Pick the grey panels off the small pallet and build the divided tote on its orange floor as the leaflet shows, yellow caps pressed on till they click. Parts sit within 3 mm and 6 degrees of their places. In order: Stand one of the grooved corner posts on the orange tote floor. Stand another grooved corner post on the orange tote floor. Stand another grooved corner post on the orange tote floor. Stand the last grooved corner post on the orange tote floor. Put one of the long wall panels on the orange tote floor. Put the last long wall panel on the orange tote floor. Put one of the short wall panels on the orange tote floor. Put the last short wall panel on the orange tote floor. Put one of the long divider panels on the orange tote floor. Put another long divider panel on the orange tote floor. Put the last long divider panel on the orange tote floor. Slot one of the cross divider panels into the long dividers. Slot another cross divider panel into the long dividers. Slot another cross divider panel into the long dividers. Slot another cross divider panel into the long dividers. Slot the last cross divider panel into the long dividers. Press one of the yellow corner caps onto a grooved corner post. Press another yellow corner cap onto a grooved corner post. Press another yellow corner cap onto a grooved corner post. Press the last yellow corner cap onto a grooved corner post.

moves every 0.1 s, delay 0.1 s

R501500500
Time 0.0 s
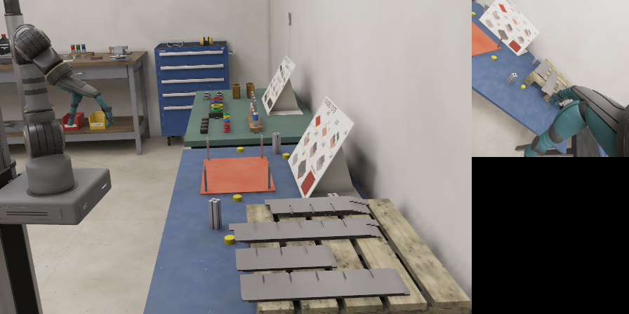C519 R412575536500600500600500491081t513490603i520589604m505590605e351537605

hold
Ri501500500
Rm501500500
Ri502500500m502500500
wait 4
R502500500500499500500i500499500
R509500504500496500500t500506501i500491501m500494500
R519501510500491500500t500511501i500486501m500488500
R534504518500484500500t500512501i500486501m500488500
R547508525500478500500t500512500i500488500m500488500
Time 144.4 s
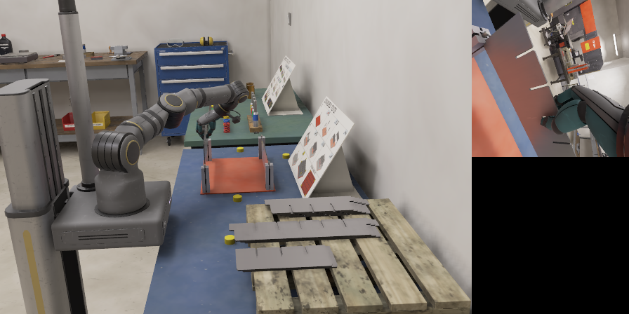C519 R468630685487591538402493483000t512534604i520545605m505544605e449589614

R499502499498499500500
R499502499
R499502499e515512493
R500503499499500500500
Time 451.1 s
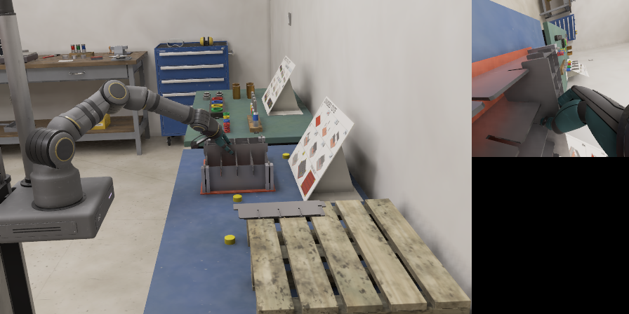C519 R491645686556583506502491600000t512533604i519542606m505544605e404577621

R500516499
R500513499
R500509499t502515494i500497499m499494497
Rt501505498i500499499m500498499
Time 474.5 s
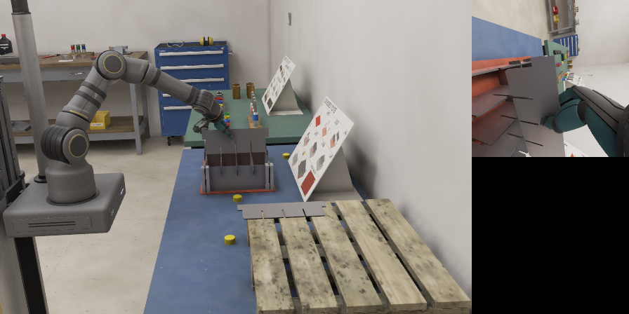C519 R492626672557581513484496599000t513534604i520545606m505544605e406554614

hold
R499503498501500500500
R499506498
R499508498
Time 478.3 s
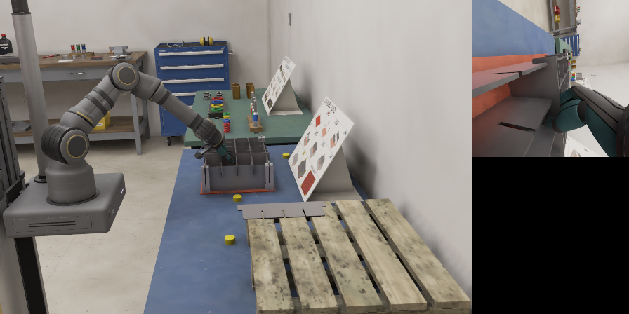C519 R492649672557581514484494599000t512534604i520544605m507544605e413563618

R500505499t500505499i499498500m499497499
Rt500499500i500501500m500501500
Rt500499500i500501500m500501500
Rt499498499i500502499m500502499
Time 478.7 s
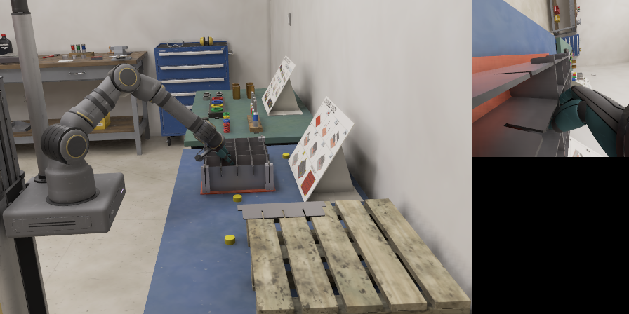C519 R492651672557581514484494599000t513532605i520545606m507545606e414564619

Rt499498499i500503499m500502499
Rt500494499i500506499m500507499
Rt500493500i501510500m500510500
Ri500511500m499507500
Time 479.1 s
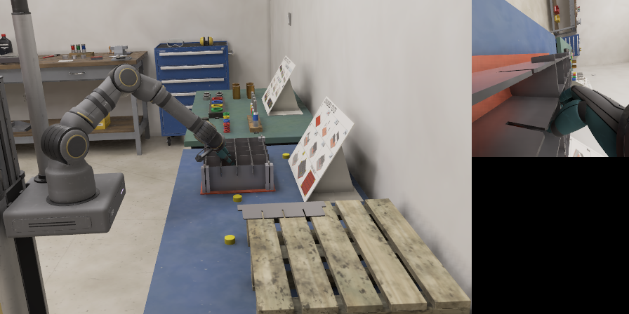C519 R492651672557581514484494599008t512528604i520549605m508549605e414564619

Ri500509500
Ri500506500m498501500
hold
Ri501501500
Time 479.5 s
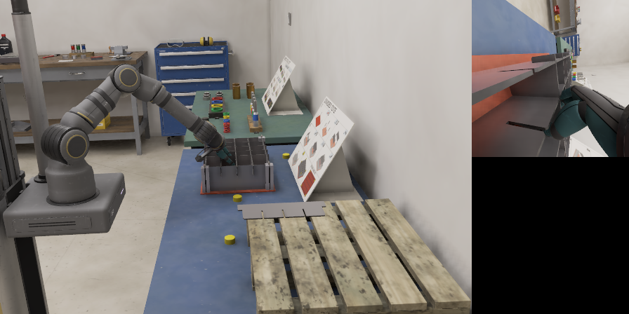C519 R492651672557581514484494599020t512524604i520559605m506555605e414564619

Ri501500500
Ri501499501
Ri500498501
Ri500498501
R499495499i500497500
R499485499
R499472497499498498500i500498500e489486496
R500459493498497494500
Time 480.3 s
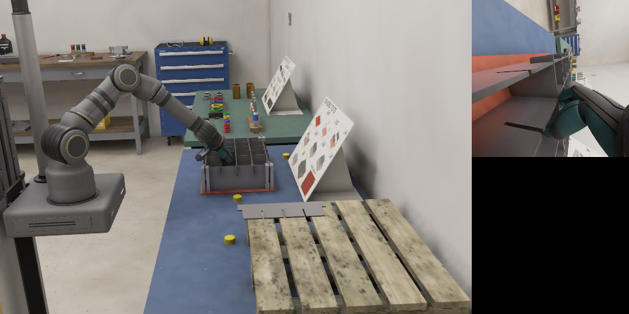C519 R492650672557581514484494599019t512524604i520556606m505555605e414563618

R501457478496494490500
R502464456494491485500
R503475437491490483500
R504485426490490483500
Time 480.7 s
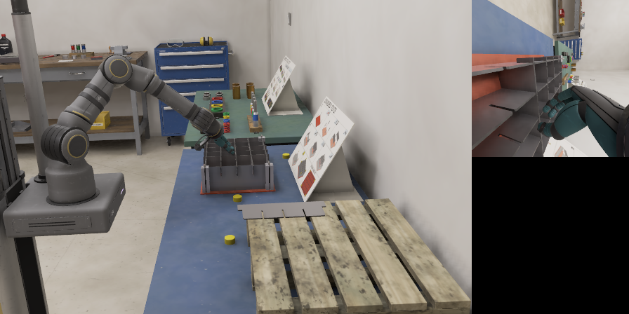C519 R492637666563576514478500598018t512524604i520555606m505555605e409556614

R503491422487490484500
R503495421485490485500
R502496420482491485500e493485480
R501497420480491485500
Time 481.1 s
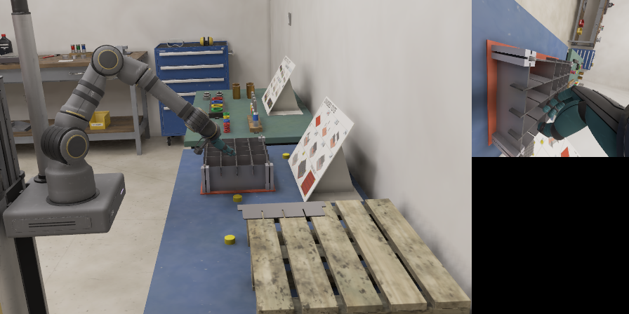C519 R493633642575565513469517593018t512524604i520555606m505555605e406548605

R500497420477492484500
R499497421474492483500
R499497421471492482500
R498498420469492481500
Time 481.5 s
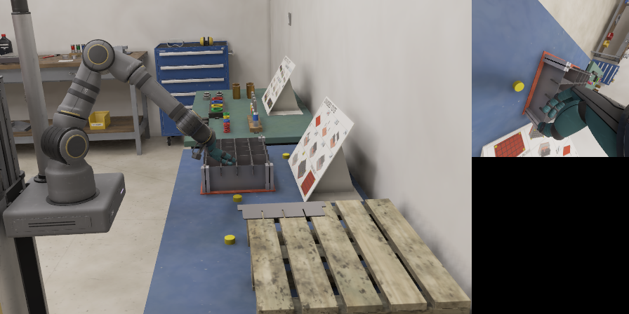C519 R494631617585552507466544583018t512524604i520555606m505555605e404544599

R498498420467491481500
R497498420465491480500e491493485
R496498421463491479500e494496490
R496499421462492479500e501500498
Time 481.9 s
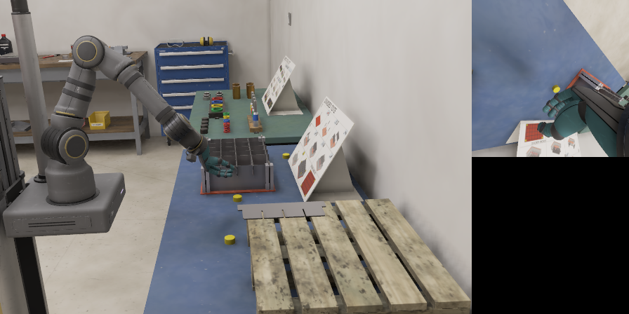C519 R493630591594534501472577558018t512524604i520555606m505555605e400540592

R496500425464492479500e510506508
R496500431466493481500e519513517
R497500442472494484500e524517521
R497499455478496487500
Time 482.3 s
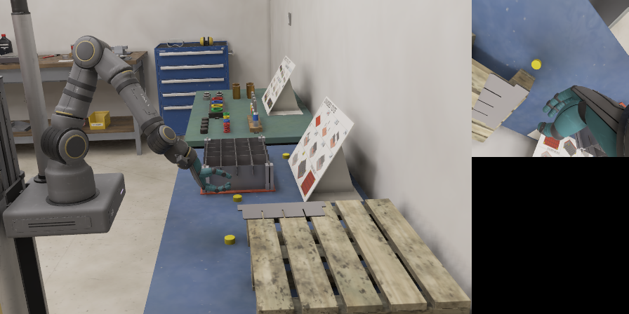C519 R492629567599511501488597521018t512524604i520555606m505555605e403542593

R499498471485497492500
R499499484
hold
R500500498499500499500
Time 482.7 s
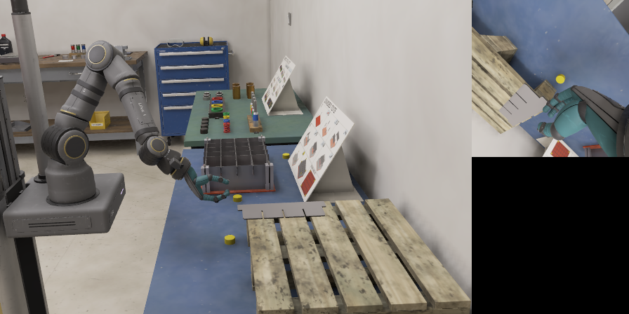C519 R491628556600501504499600501018t512524604i520555606m505555605e409546598

hold
hold
hold
hold
hold
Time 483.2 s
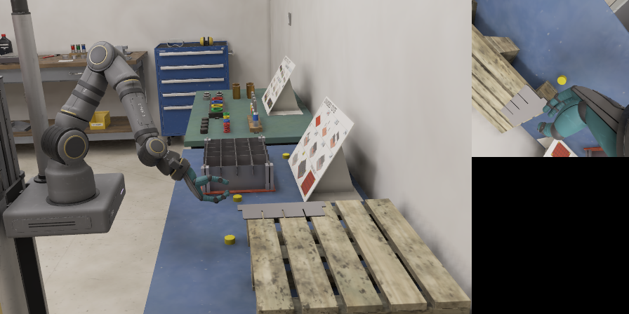C519 R491628555600500504500600500018t512524604i520555606m505555605e409546598

hold
R501501500
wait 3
R502508500
R503517500
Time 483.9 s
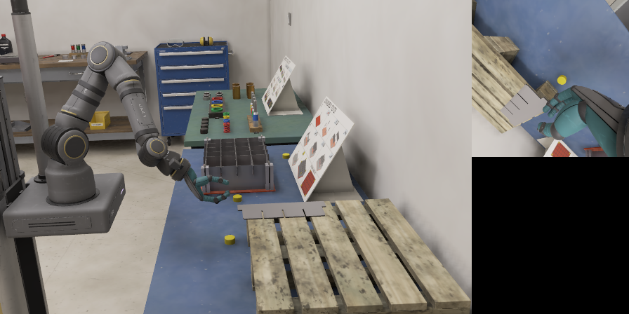C519 R491629555600500504500600500018t512524604i520555606m505555605e409547599

R504528500
R505534500
R507534500
R510529501
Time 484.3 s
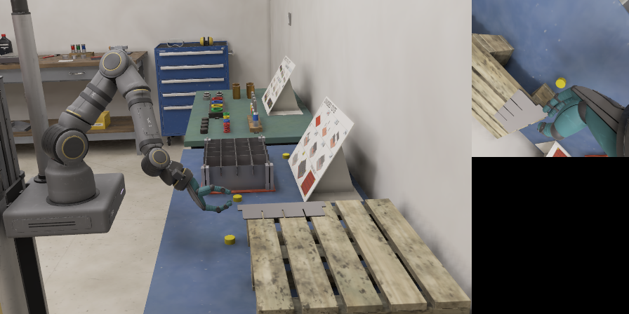C519 R493639556600500505500600500018t512524604i520555606m505555605e419555602

R513519501
R516510501
R516504500
R516501500
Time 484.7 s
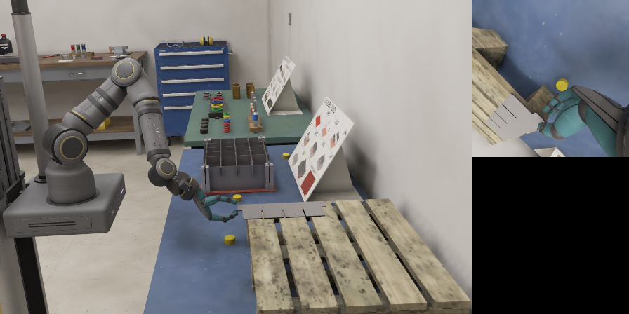C519 R498643556600500505500600500018t512524604i520555606m505555605e424560603

hold
hold
hold
Rt500502500i500496499m500498500
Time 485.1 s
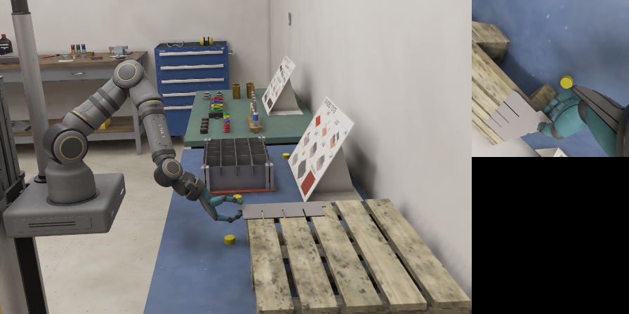C519 R500644556600500504500600500018t512524604i520555606m505555605e424561603

Rt500504500i500493499m500496500
hold
Rt500504500i500496500m500496500
Rt500504500i500496500m500496500
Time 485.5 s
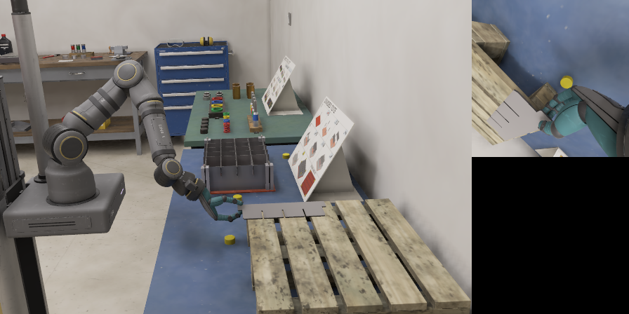C519 R500644556600500504500600500010t512527604i520548605m505552605e424561603

Ri500496500m500496500
Rt500504500i500496500m500496500
Rt500504500i500496500m500496500
Rt500504500i500501500m500495500
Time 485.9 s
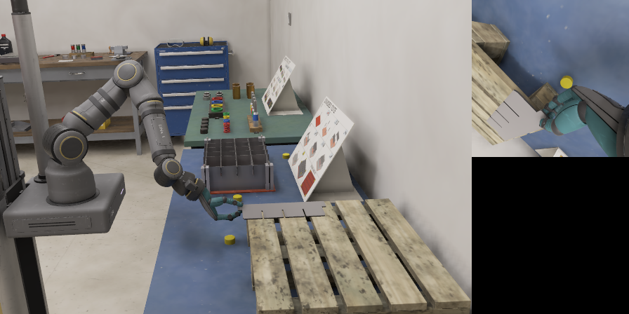C519 R500644556600500504500600500002t513531604i520545606m505547605e424561603

Rt500499500m500495500
Rt501505498i499496498m500499499
Rt501511496i498492498m499496497
Rt502517493i498490497m499495496
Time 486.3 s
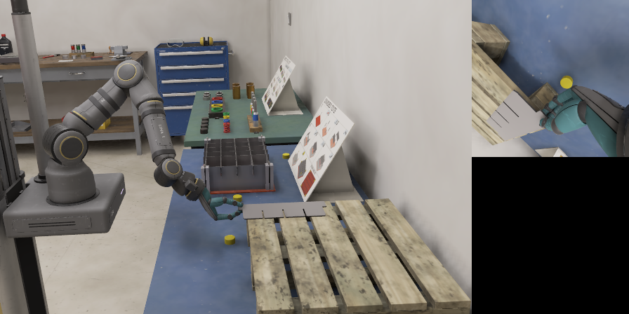C519 R500644556600500504500600500000t513533604i520544605m505545605e424561603

Rm499494496
hold
Rt501515494m500494497
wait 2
R500500503500497500500
R498499506501494500500
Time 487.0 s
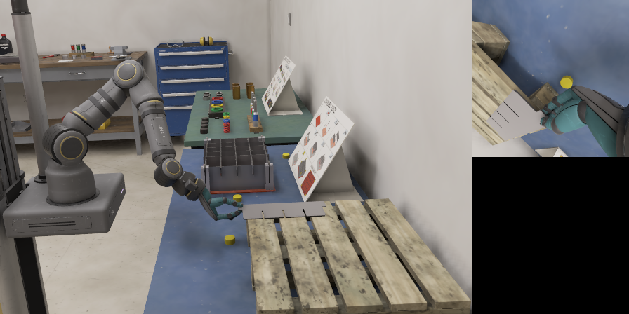C519 R500644556600500504500600500000t513533604i521544606m505544604e424561603

R497498508502492500500
R497496507505493500500
R498491504512496501500
R499486501519500502500
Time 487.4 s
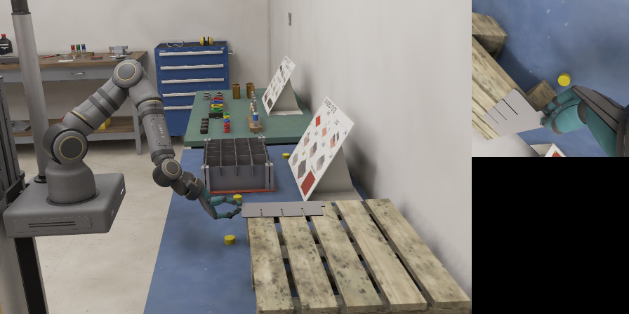C519 R500643559599500511500600502000t513533604i521544606m505545605e424560602

R500482498526503503500
R500480496530505503500
R500480493533506503500
R501480491534505503500
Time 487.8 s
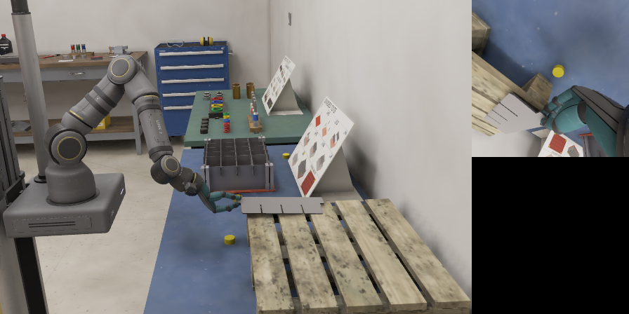C519 R499638558600500508498595531000t512533604i521543605m506545605e423554592

R501481489534503502500
R501483488534501502500
R501484486534500502500
R501486484534500502500
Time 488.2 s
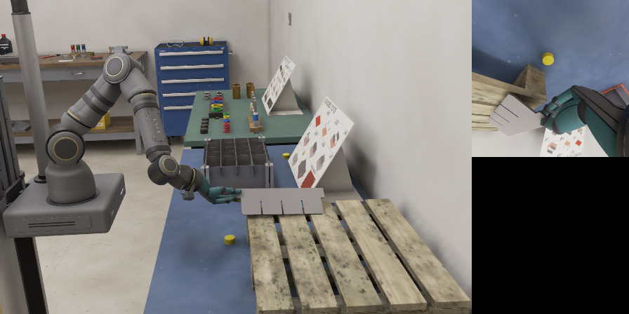C519 R500632555600500504497576564000t512533604i521543605m506545605e424553583

R501488482534500502500
R501489481534500501500
R501491480534500501500t503515494i497492496e515519471
R501493480534500501500
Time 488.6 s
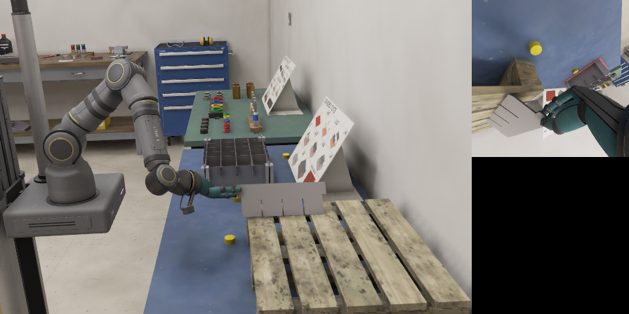C519 R500628550600501504496551586000t512533604i521543605m506545605e428556575

R501495480532500501500
R500497481530500501500
R500498484524500501500
R500499488518500501500
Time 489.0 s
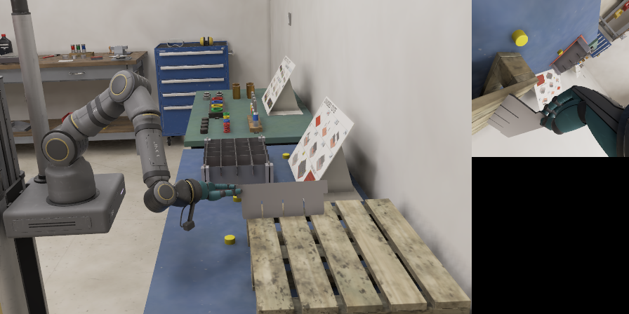C519 R500626543600500504496513599000t512533604i521543605m505545605e432564564

R500500493511500500500
hold
hold
hold
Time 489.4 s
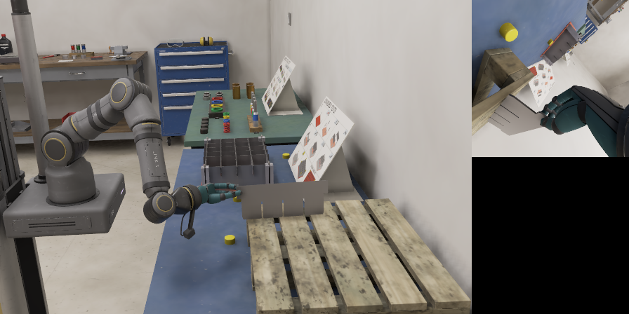C519 R500625541600500505495500600000t512533604i521542605m505545605e433566561

hold
R499502500 B501500500
R496502500 B503500500
R492502500 B507500500
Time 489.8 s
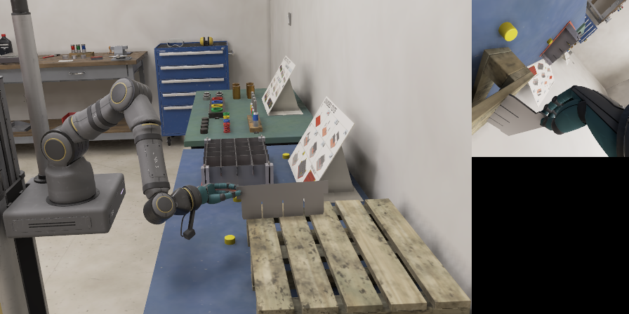C519 R500625541600499505495499600000t512533604i521542605m505545605e433566561

R489501499 B510500500
R487502499 B513500500
R485501499 B513500500
R486502499 B513500500
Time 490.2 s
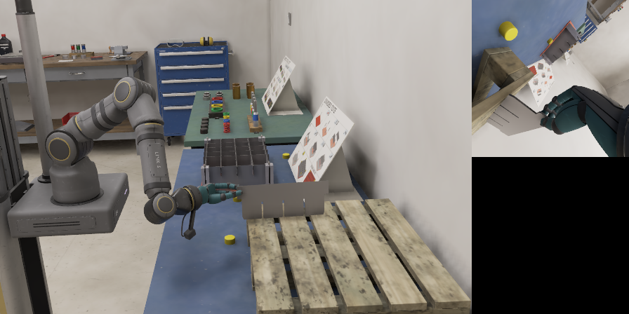C519 R501626541600499505495499600000t512533604i521542605m505545605e437565561

R487501499t505515494 B511500500
R490501499 B508500500
R493501500
hold
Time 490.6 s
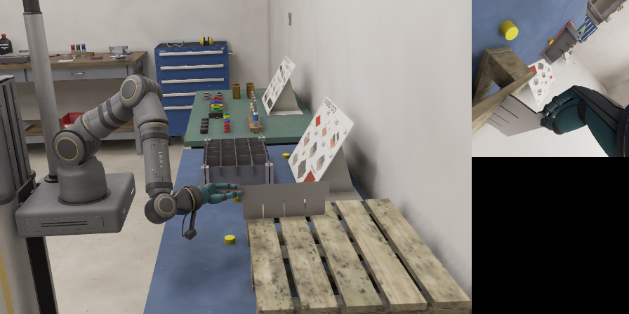C519 R501626541600499505495499600000t512533604i521542605m505545605e440564561

hold
hold
hold
R501500496500500500500
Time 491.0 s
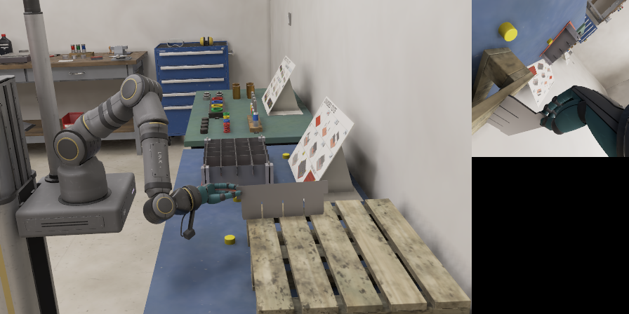C519 R500626541600499505495499600000t512533604i521542605m505545605e440564561

R501499493e498500493
R501499491e496499490
R501500491e495499489
hold
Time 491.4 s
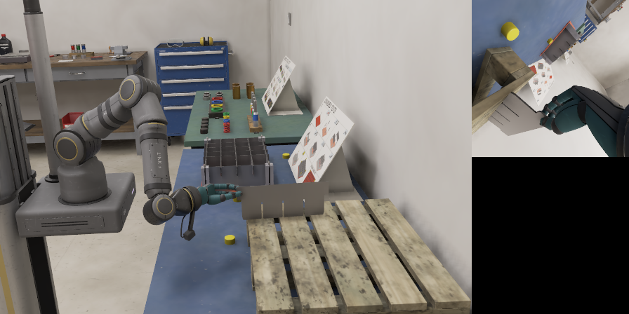C519 R500625539600499505495499600000t513533604i521543605m505544604e439564558

R500500496
hold
hold
hold
Rt501508497i498495498m500498499
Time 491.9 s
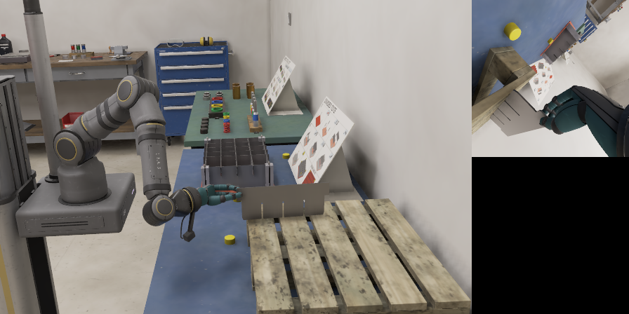C519 R500625538600499505495499600000t513532604i521544605m505544604e438564557

Rt499500500i500499500m500499500
Rt500499500i500501500m500501500
Rt500499500i500502500m500502500
Rt501499500i500503500m500503500
Rt501498500i500503500m500503500
Rt501496500i500504500m500504500
Rt500498500i500505500m500504500
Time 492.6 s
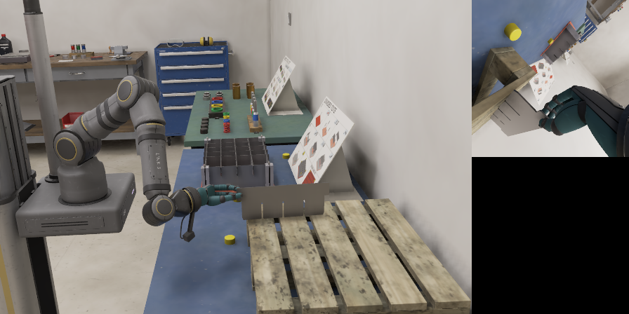C519 R500625538600499505495499600004t513530605i521547605m506547605e438564557

hold
Rt499499500i499502500
R502500500500500503500i499501500m500501501
R504499500499500508500e493491499
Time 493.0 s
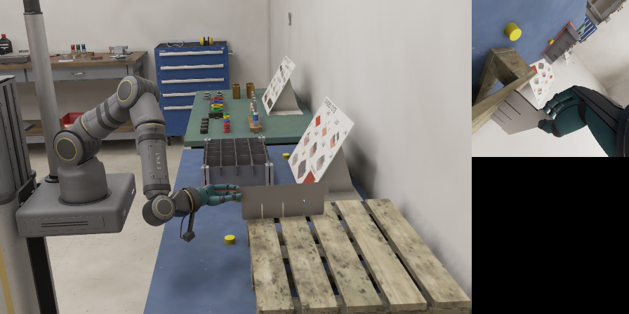C519 R500625538600499505495499600011t513528604i520551605m506551605e438564558

R507498501499499515500e490485502
R510497501498498522500
R513498501497498528500
R515498500497498531500
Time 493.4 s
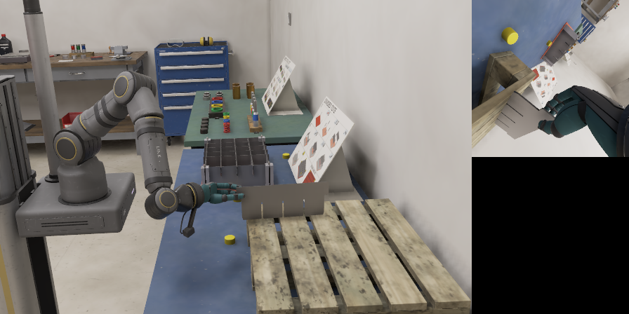C519 R502625538599513506494499600012t513527604i520551605m506551606e436560558

R516497500497498533500
R517497500497498533500
R519497501497498533500
R523498502497499533500
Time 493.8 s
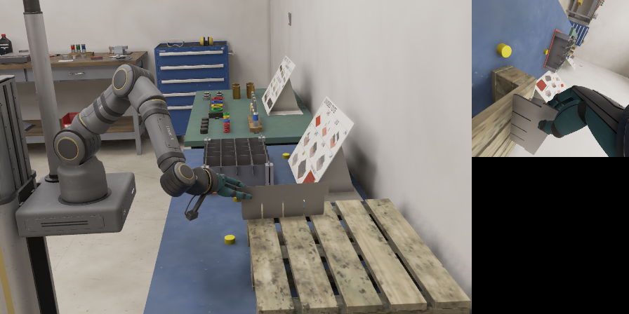C519 R507626538588547508491500600012t513527604i520551605m506551606e435557563

R530499502497499532500
R539501503497500530500
R541503504497500526500
R537503504498500520500
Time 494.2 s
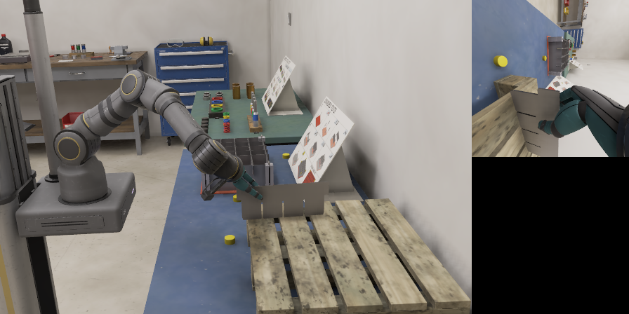C519 R515627539566575507489500599012t513527604i520551605m506551606e440563564

R527502504498500514500t500505500i500495500m500494500
hold
Rt500505500i500495500m500494500
Rt500505500i500495500m500494500
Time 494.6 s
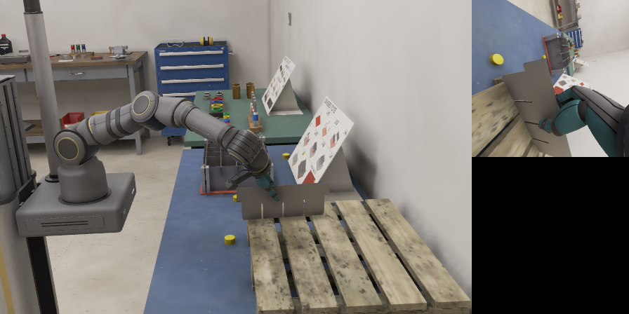C519 R524628540550587505489500599005t513530605i520548605m506547606e446575559

Rt500505500i500495500
Rt500504498i500498499m500497498
Rt501511495i499496497m499495496
Rt502518492i498494497m499492495
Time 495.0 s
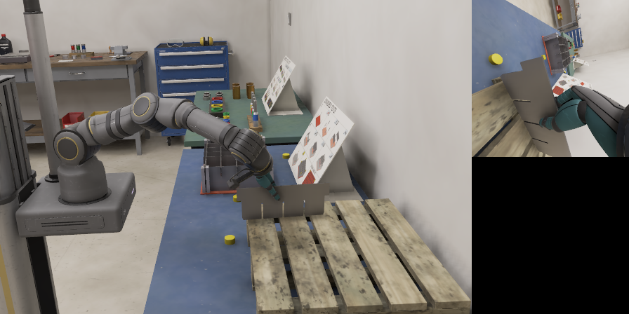C519 R525628540549587505489500599000t513532605i520544606m506544606e446576559

R500500500t502519492i498493497m499491495
hold
R500495500i498492497m498491495
R500486500
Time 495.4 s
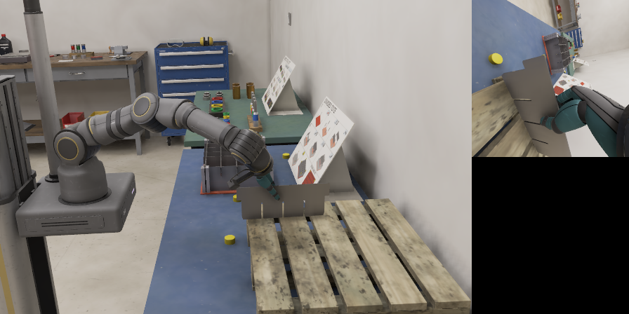C519 R525628540550587505489500599000t513534604i520545605m507544605e446576559

R500478500
R500474500
R500477500
hold
